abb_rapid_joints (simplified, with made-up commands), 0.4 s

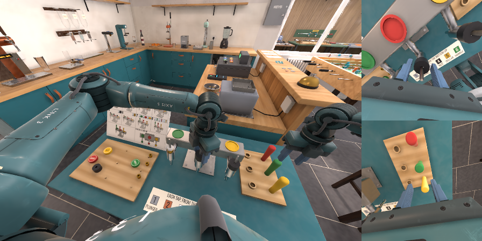R joints 111 63 -124 103 -84 74 -138, 441 -340 186, 0 0 -100, -10 -100 0, 46. L joints 93 16 -95 104 -88 85 -149, 383 -6 210, -1 -1 -100, -84 -54 1, 47. Torso joints 455. Base. Head 11 40. Camera 113 16 593, 75 15 -64, 19 -98 0
T_ROB_R: MoveAbsJ [111.2,62.9,-123.7,103.5,-83.6,73.7,-137.6], v10, fine, tool0;
T_ROB_R: g_MoveTo 45.5;
T_ROB_L: MoveAbsJ [92.5,15.8,-94.8,103.8,-88.1,85.0,-149.2], v10, fine, tool0;
T_ROB_L: g_MoveTo 46.9;
Set_torso [455.2];
Set_base [0.0,0.0,0.0];
Set_head [11.1,40.1];

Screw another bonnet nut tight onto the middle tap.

T_ROB_L: MoveAbsJ [92.8,15.7,-95.2,104.0,-88.1,84.7,-100.3], v10, fine, tool0;
Set_base [-0.2,0.2,0.0];
